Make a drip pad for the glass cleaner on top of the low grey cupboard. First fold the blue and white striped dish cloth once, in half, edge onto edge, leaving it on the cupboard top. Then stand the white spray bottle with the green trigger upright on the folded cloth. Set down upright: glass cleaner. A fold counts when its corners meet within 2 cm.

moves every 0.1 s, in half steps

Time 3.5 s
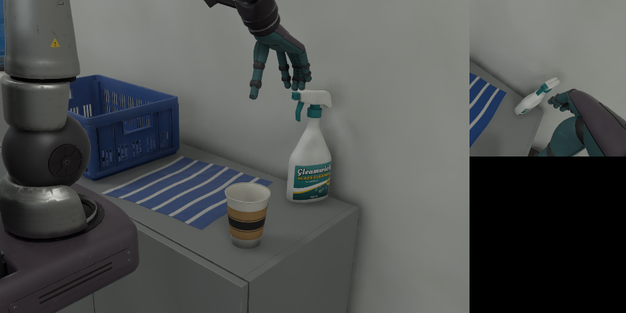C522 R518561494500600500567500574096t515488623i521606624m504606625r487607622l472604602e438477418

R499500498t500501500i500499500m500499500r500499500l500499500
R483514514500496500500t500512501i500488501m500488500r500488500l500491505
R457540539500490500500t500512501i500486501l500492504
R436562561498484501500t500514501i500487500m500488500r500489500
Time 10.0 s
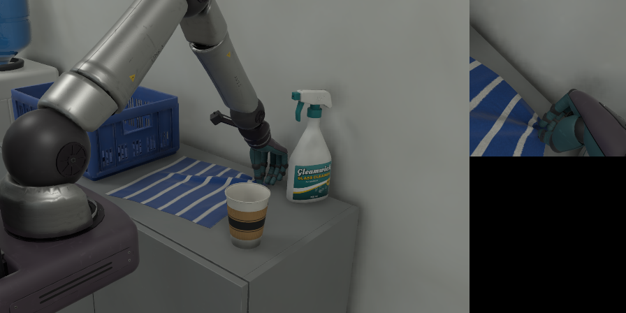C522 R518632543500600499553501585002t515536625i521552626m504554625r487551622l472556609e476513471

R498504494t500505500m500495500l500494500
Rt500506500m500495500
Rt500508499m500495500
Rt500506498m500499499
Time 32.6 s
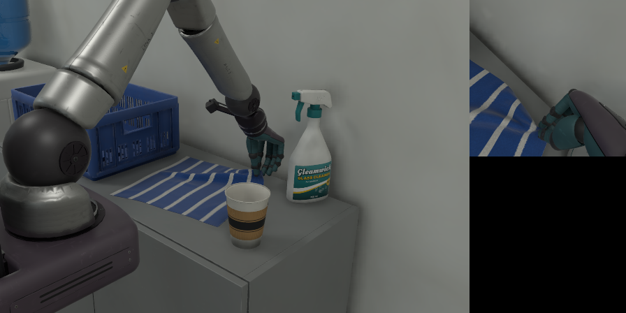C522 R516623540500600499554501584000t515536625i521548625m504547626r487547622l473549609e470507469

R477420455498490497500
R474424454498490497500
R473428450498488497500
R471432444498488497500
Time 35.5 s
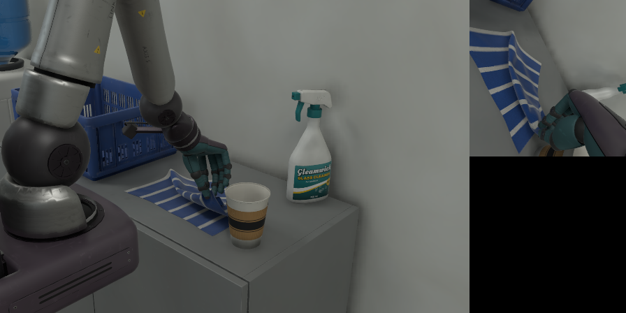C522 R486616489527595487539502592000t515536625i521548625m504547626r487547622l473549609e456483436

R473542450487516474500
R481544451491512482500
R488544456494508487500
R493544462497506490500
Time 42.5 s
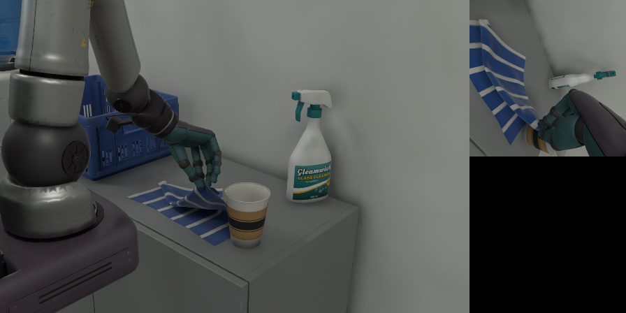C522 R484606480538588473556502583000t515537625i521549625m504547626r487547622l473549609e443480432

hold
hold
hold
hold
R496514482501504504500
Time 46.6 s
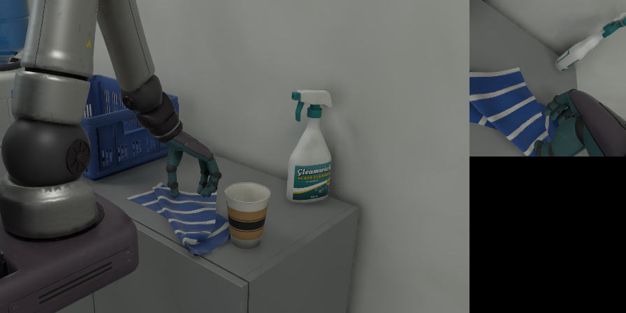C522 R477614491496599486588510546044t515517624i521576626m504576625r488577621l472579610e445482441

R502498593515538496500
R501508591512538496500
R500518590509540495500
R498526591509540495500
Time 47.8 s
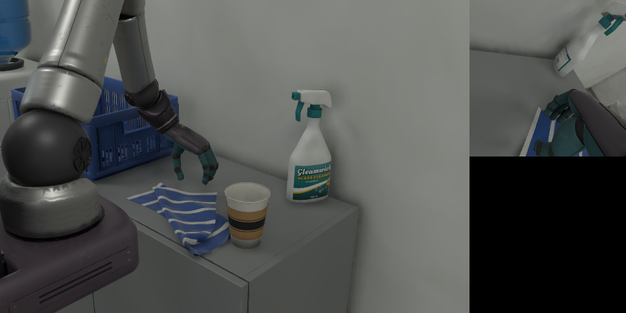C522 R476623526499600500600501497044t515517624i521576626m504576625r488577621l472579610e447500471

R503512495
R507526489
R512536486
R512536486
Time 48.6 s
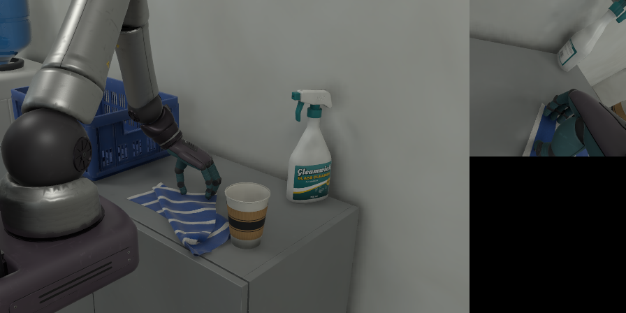C522 R478632524499600500600501497044t515517624i521576626m504576625r488577621l472579610e448504475

hold
R500504497
Ri500501500
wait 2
Rt500506500i500495500m500495500r500495500l500496500
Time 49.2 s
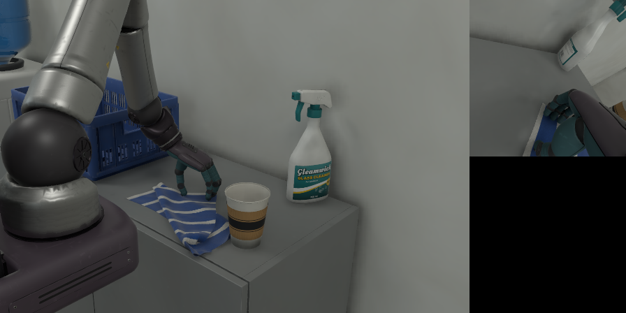C522 R478632524500600500600500497044t515517624i521576625m504576625r488577621l472579610e448505476

hold
Ri500495500m500495500r500495500
Rt500505500i500495500m500495500r500495500l500496500
Ri500495500m500495500r500495500l500496500
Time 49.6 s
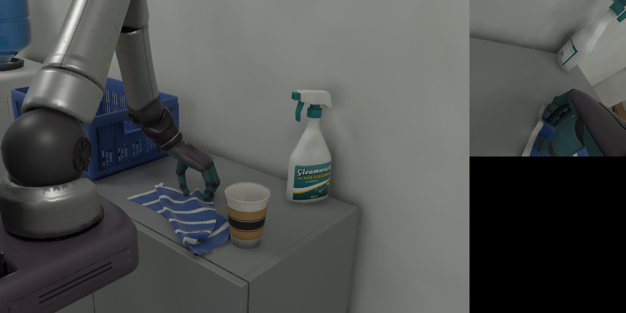C522 R478632524500600500600500497033t515523625i521571625m504570625r488571621l472574610e448505476

Rt500505500i500495500m500495500r500495500l500496500
Rt500505500i500495500m500495500r500495500l500495500
Rt500505500i500495500m500495500r500495500l500495500
Rt500505500i500495500m500495500r500495500l500495500
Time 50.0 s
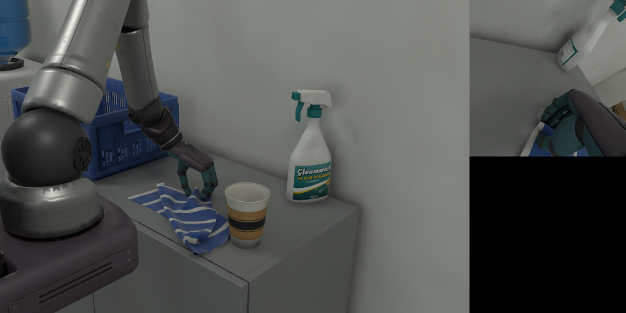C522 R478632524499600500600501497020t515528625i521564625m504563625r488563622l472567610e448505476

Rt500505500i500495500m500495500r500495500l500494500
Rt500506500i500495500m500495500r500495500l500494500
Rt500506500i500495500m500495500r500495500l500494500
R500502497t500506500i500495500m500495500r500495500l500494500
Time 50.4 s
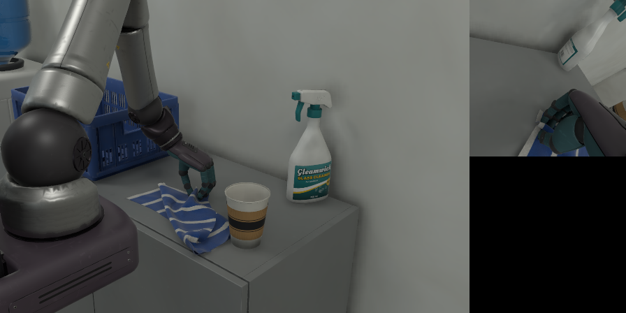C522 R478632524499600500600501497008t515534625i521557625m504557625r488557622l472560610e448505476

Rt500506500i500495500m500495500r500495500l500494500
Rt500506500i500495500m500494500r500495500l501494500
Rt500507500i500495500m500494500r500495500l501494500
Rt501508499i500494499m500494499r500495500l500494499
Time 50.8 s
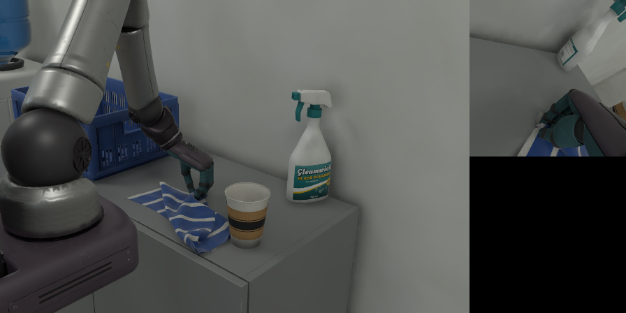C522 R478632524499600500600501497000t514538626i521553626m504551626r488551622l472553610e448505476

Rt500504499i500494498r500495500
Rt501509497r500497500
Rt501514495i499493497m501496498
Rt501516495i499492498
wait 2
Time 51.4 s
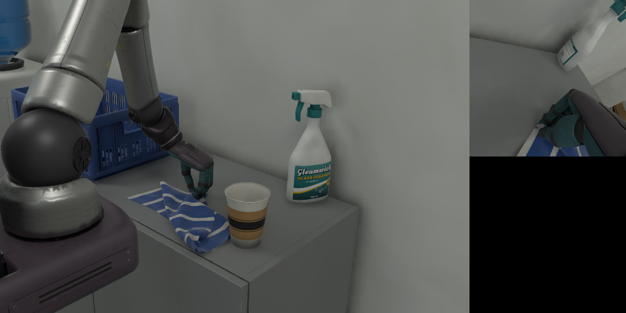C522 R478632524499600500600501497000t515539626i521552626m504549626r488547622l472549609e448505476

hold
R500494497t502519493i499491496m500495497
R499488496i499490496
R499478496t502520493
R498468494500498500500
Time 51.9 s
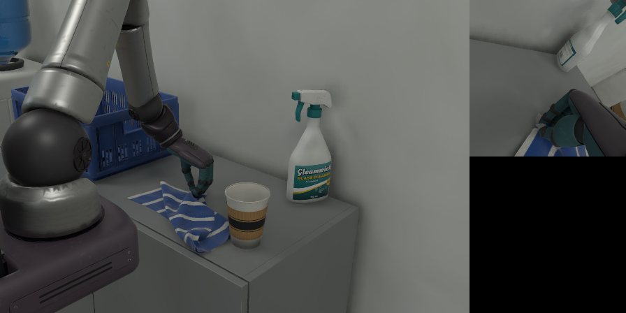C522 R478630524499600500600501497000t515540625i522552626m503549626r488547622l472549609e448504475

R491456492500484500500
R480444488500468500500
R472436484500458500500
R468432479500454500500
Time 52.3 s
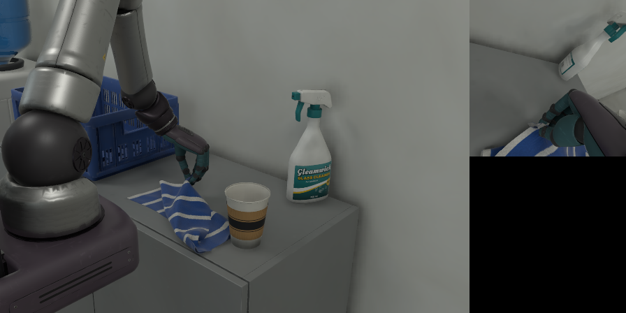C522 R475622523499600500599501512000t515540625i522553626m503549626r488547622l472549609e447496467

R465434479500454500500
R461438477501454502500
R456444476501454502500
R450450476500454500500
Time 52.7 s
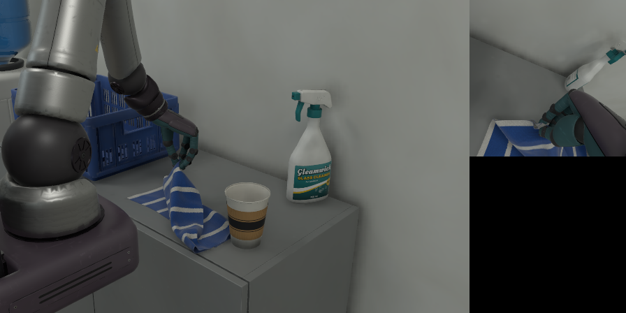C522 R467610519499600500590501543000t515540625i522553626m503549626r488547622l472549609e445487453

R446462477500458500500
R440474476498464501500
R436488477498470501500
R430498476500474500500
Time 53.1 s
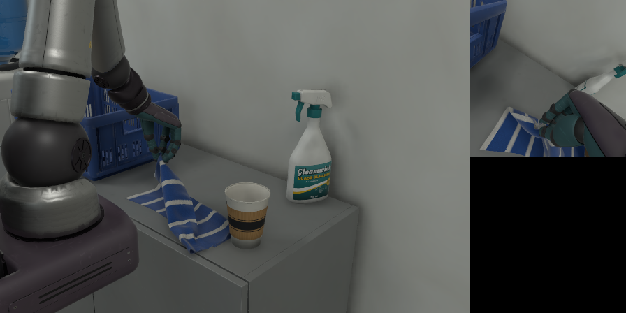C522 R456605515499600499579501562000t515540625i522553626m503549626r488547622l472549609e442483444

R429506478500476500500
R430508479501476502500
R452506484
hold
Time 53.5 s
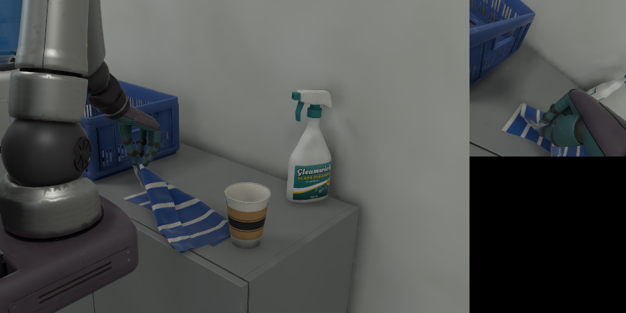C522 R446607512499600499570501571000t515540625i522553626m503549626r488547622l472549609e439482442

R493500495500498500500
R499500498
hold
hold
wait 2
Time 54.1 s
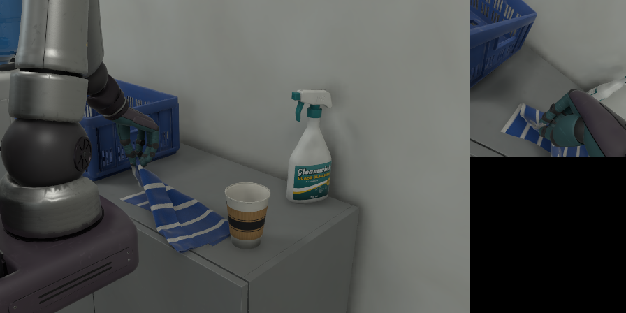C522 R445607512499600499570501571000t515540625i522553626m503549626r488547622l472549609e439482442

R490516500500498500500
R478534502500496500500
R471548502500494500500
R470552501e486524557
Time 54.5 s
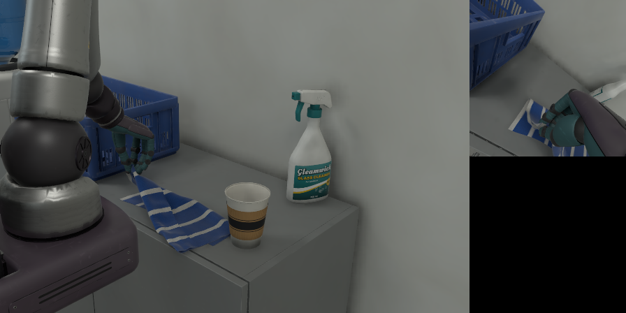C522 R442613512499600499568501573000t515540625i522553626m503549626r488547622l472549609e439484447

R473550498500496500500
R475548497500496500500
R478546495
R481544492
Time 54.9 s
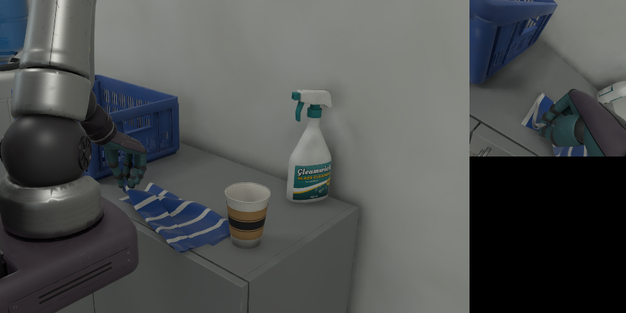C522 R437622512499600499567501574000t515540625i522553626m503549626r488547622l472549609e437489457

R483542491
R485540491
R489526493
hold
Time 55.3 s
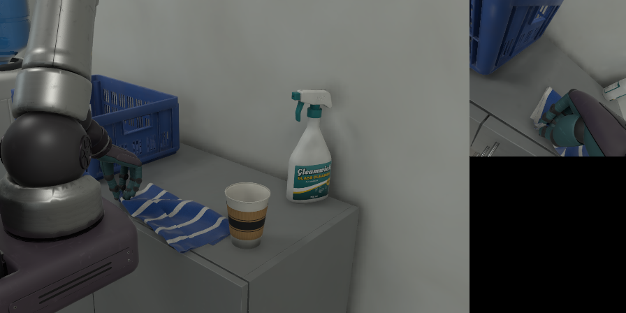C522 R435628511499600499567501574000t515540625i522553626m503549626r488547622l472549609e436493464

hold
R500500497
hold
Rt501518493i498490496
R500500497t501510496i498496498m501501499r499506501l499505501
R499502496t500495499i499509501m501514501r499515501l499515502
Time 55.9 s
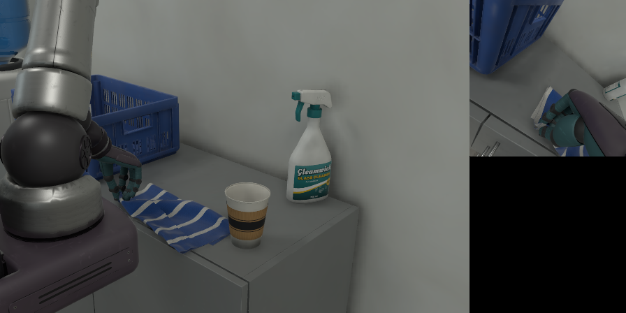C522 R435628511499600499567501574000t515540625i522553626m503549626r488547622l472549609e435493464

R494506492t500483499i499512499m501518500r499522500l500521501
R489508486t501481500i500516500r500516499l501515500
R481508479t500487500i500512499m500510499r501510499l501506499
R476504476i500506500l501505499
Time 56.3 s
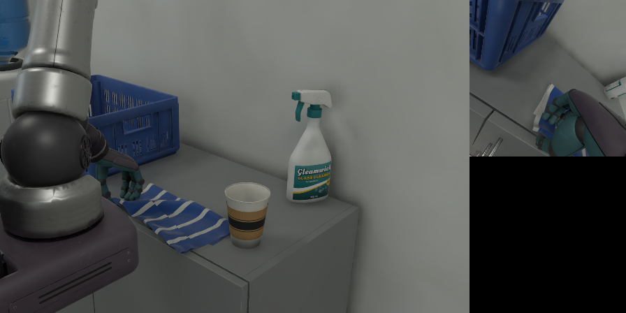C522 R433630510499600499567502574027t515525624i521567626m504567625r487568622l472569610e435494466

R474504474t500499500
R477506475
R484508480
R490508487
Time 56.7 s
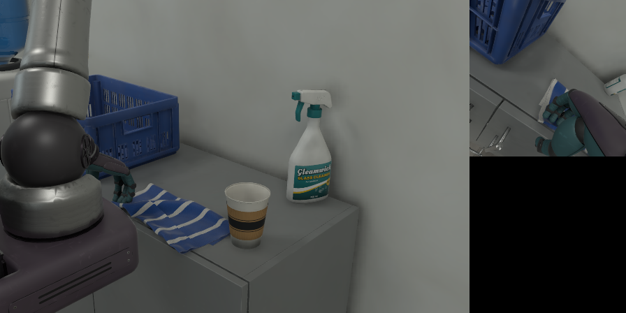C522 R429631506499600499567501574033t515522624i521571626m504571625r488571622l472573609e432495466

R495504494
R499494496
R502478496
R505462493
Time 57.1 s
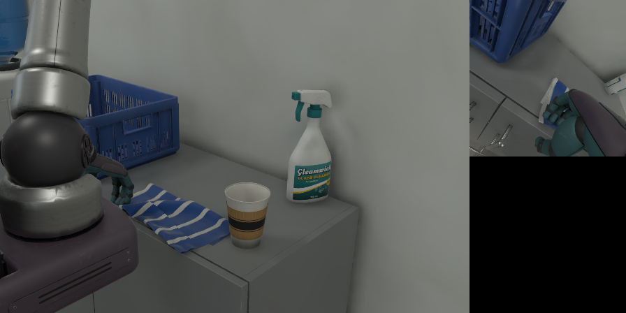C522 R428630505499600499567501574033t515522624i521571626m504571625r488571622l472573609e432494466

R519446482
R538438470500502500500
R559438461499512498500
R569448461497520500500
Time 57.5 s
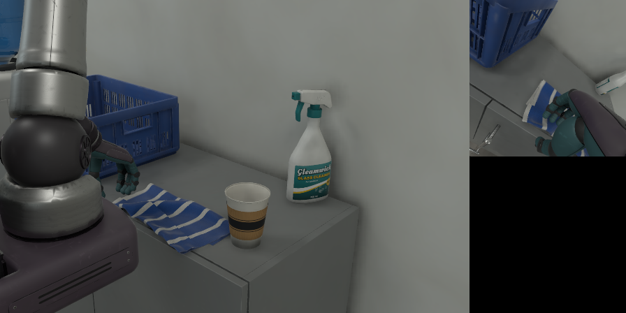C522 R433622502499600499567501574033t515522624i521570626m504571625r488571622l472573609e435486453

R550468473497518500500
R526486487
R509496495499504498500
hold
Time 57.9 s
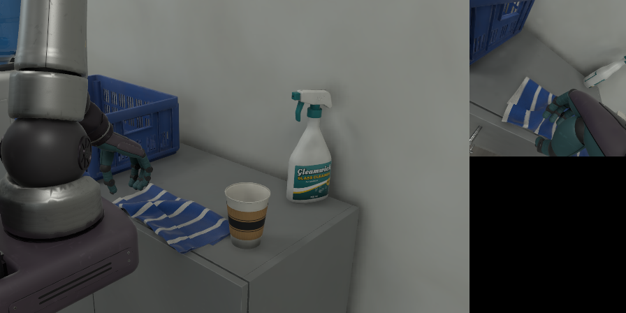C522 R440617498499600497574502567033t515522624i521570626m504571625r488571622l472573609e436484446

R500498497
hold
R503500495500502500500t500506500i500494500m500496501r500495500l500495500
R529500475499510498500
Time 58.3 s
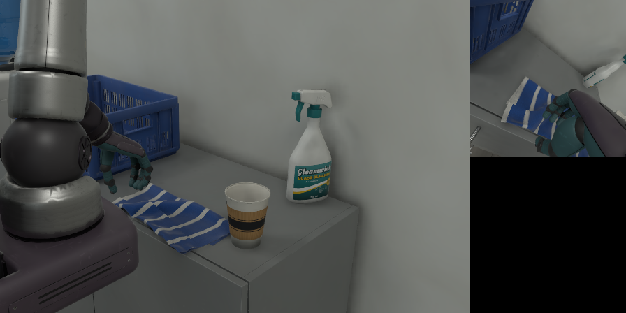C522 R441616498500600497574502567031t515524624i521569626m504570625r488570622l472572609e436483446

R557502452500518497500t500505500i500493500m500495500r500495500l500495500
R576502435500526497500t500505500i500493500m500494500r500495500l500495500
R581502428499528496500t500504500i500493500m500494500r500495500l500495500
R581502428499528496500t500504500i500493500m500494500r500495500l500494500
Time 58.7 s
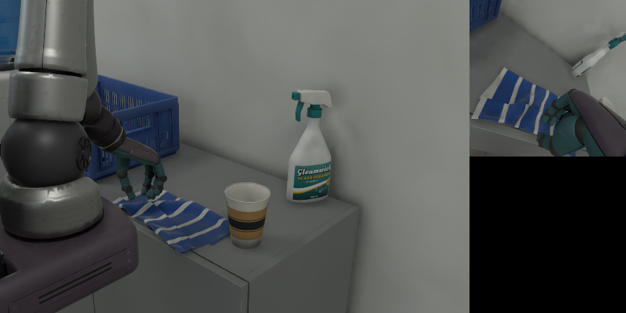C522 R452617488501600497583501556016t515531624i521560626m504563626r488563622l472565609e438482443

R581504431499528496500t500504500i500493500m500494500r500495500l500494500
R577510433499526496500t500504500i500493499m500494499r500495500l500494500
R573516437499524496500t500505500m500494499r500495500l501494500
R562524446t499505500m500494500r500495500l501494500
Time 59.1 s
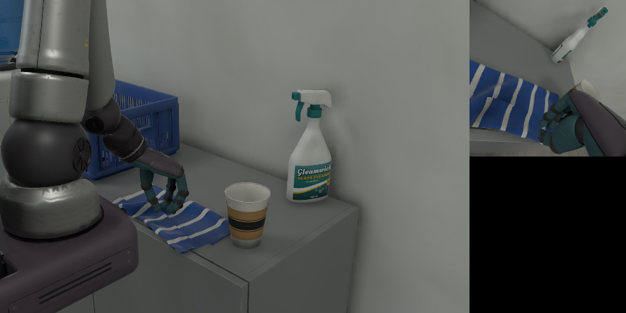C522 R466618477503600496591499542003t516536625i521552625m504555625r488557622l472557609e441482442

R549530456499508498500t499505500i500499500r500495500
R541536465t500505500m500497500r500496500
R536538469t500502500l500499500
R529538475t501507498i500495499m500497499
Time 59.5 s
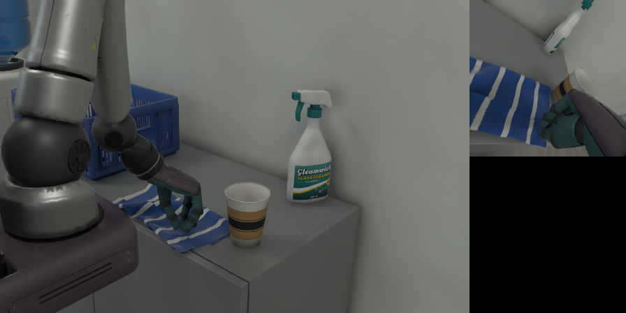C522 R474625470503600495592499539000t515540625i521552626m504551625r488551622l473553609e447486449

R519534479t501512495i499493497m500497498
R511528488t502515494i499491496m500496498
R505524493t501506498i500496498m500499500
R504518499t501503499i500497499
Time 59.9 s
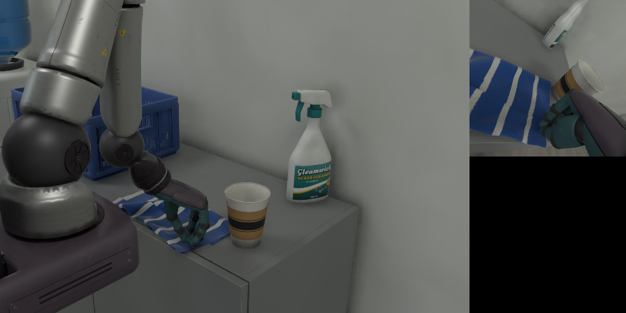C522 R477630468503600495592499539000t515543624i521551625m504549625r488551622l473553609e454491457

R508514501
R514506502t501503499
R518502504t501506498i499494498m500498499r500496500l500496500
R520500502t502511496i499492497m500497498
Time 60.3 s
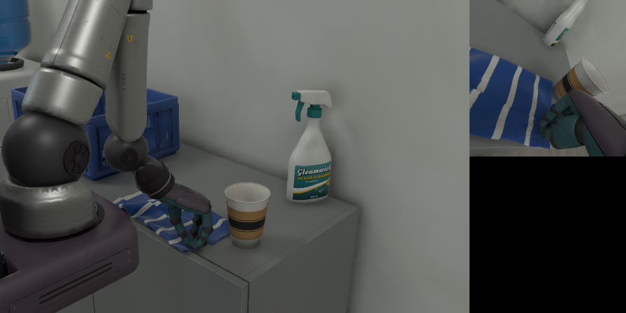C522 R479632469503600495592499539000t515542624i521551626m504549625r488550622l472552610e456493459

R521500504t502514495i499490497
R521498504m501497499
R519496505
R512486503
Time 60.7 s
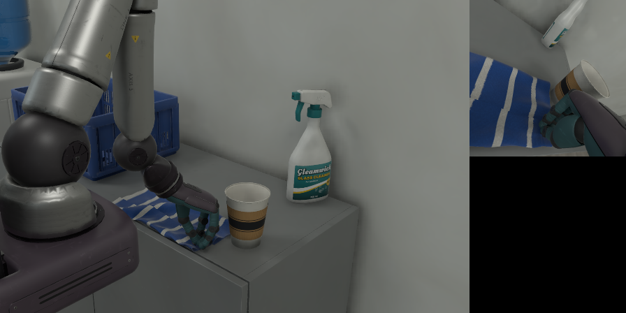C522 R482632470503600495592499539000t514543624i521551626m504549625r488547622l472549609e458493457

R505470503
R496452508500496500500
R490440513500492500500
R485430532498480501500
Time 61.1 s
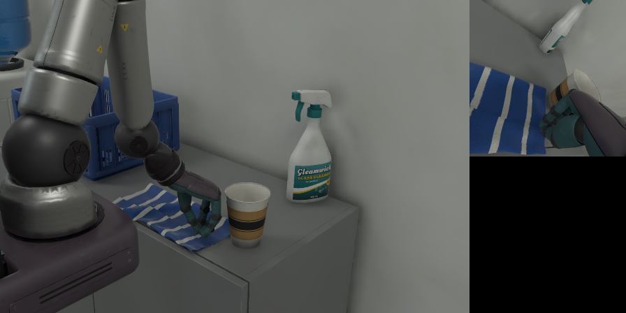C522 R483626471504600495592499540000t514543624i521551626m504549625r488547622l472549609e451487449

R483426549497468502500t502510496i499493497m500499498r500504500l500503500
R487424561495460504500l500504500
R493424562497456502500t502512496i499492497m500498499
R505426557498454501500t501505498i500496498m500499500
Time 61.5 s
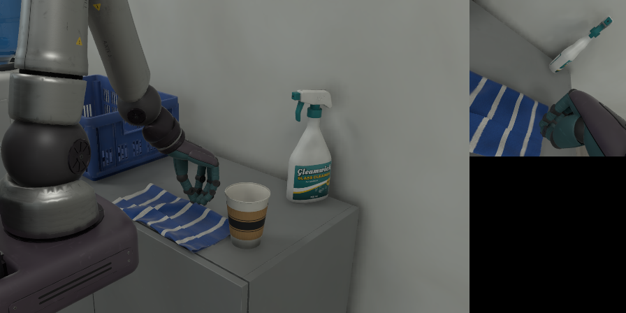C522 R480612481503600493581501559000t514543623i521551626m504550624r488551622l472553609e441480433

R513434551500456500500t501502499i500497499m500500501
R518448539502464499500
R515462529502472499500m500499500
R513470520502478499500t500503499i500497499
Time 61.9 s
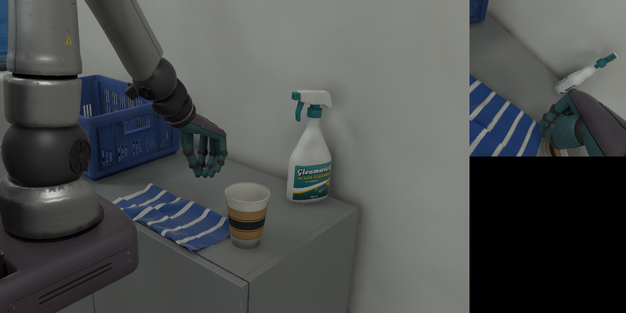C522 R483602489505600495565501576000t515542624i521551626m504550625r488551622l472553609e438478426

R512472518500480500500
R512474516500482500500e509498483
R509482511e511500481
Re505508478
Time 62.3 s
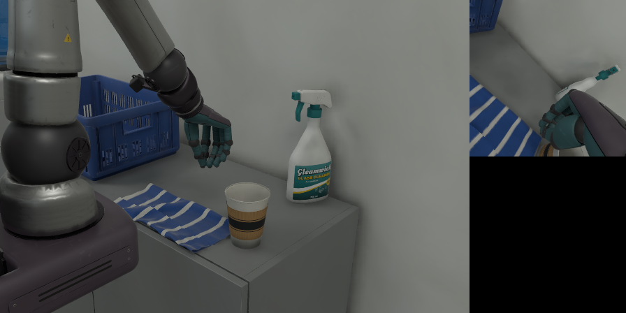C522 R484599492505600495557501582000t514542624i522551626m504549625r488551622l472553609e439478424

R500488500502496499500
hold
hold
hold
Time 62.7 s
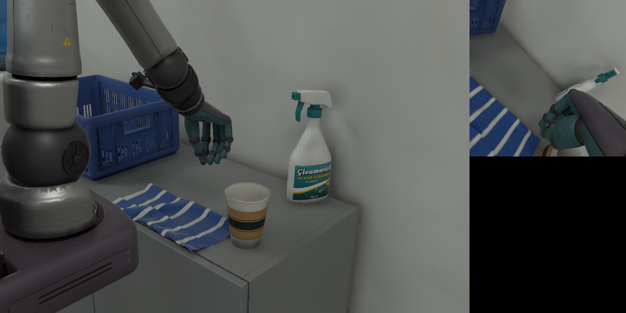C522 R484598493506600496556500583000t514542624i522551626m504549625r488551622l472553609e438478423

hold
hold
R503494498503494498500t500499500i500501500m500503500r500503500l499503500
R506488501509488495500t500488501i500512501m500514502r499511501l498511501e480498501
R506484501513484494500t500478501i500521501m500522501r500522501l499519501e474498500
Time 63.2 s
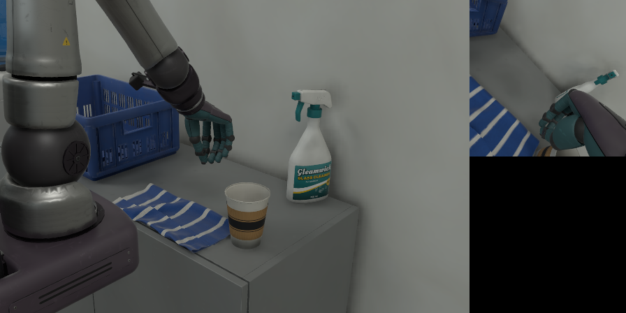C522 R485597493507600498554498584000t514539624i522554626m504554626r487555622l471557610e438478422

R506480501515482493500t500476500i499521500m500524500r500523500l500519500e474498500
R510472503518478491500i499514499m500514499e483498491
R515466503523472487500t501493500i499508499m500507499r500507499l502509499
R523460507524468486500i500504499
